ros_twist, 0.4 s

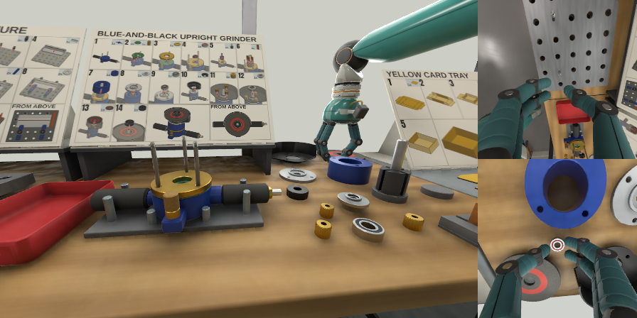R 604 -315 30, -1 0 -100, 10 100 0, 21, tips 0 -20 145, 12 19 146, -12 18 146. L 373 452 195, 0 0 -100, 99 -17 0, 19, tips 0 19 145, 12 -18 146, -12 -18 147. Base. Head -6 16. Camera 190 -10 149, 96 -10 -27, -11 -99 0

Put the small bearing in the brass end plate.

right_twist: {linear: {x: -0.002, y: 0.001, z: -0.016}, angular: {x: 0.00, y: 0.00, z: 0.00}}
right_gripper: {position: 0.020}
right_thumb: {thumb_x: 0.000, thumb_y: 0.005, thumb_z: 0.001}
right_index: {index_x: 0.000, index_y: -0.007, index_z: 0.000}
right_middle: {middle_x: 0.000, middle_y: -0.006, middle_z: 0.000}
left_twist: {linear: {x: 0.000, y: 0.000, z: 0.000}, angular: {x: 0.00, y: 0.00, z: 0.00}}
left_gripper: {position: 0.019}
left_thumb: {thumb_x: 0.000, thumb_y: 0.000, thumb_z: 0.000}
left_index: {index_x: 0.000, index_y: 0.000, index_z: 0.000}
left_middle: {middle_x: 0.000, middle_y: 0.000, middle_z: 0.000}
cmd_vel: {linear: {x: 0.000, y: 0.000}, angular: {z: 0.000}}
head: {pan: 0.00, tilt: 0.00}
